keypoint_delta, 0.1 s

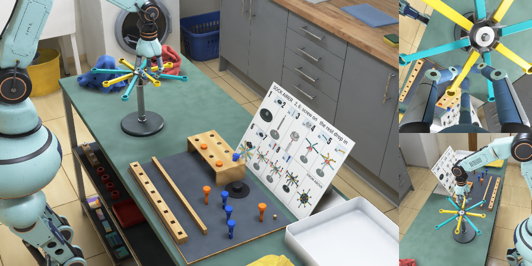R -181 902 1699, -4 100 3, 82 2 57, 20, tips 0 -16 147, 17 8 147, -16 9 146. Base. Camera 1158, 0 56 83, 100 0 0

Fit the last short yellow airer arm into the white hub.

R502505499510500511486500494t500508497i496493497m504493497 B500500500
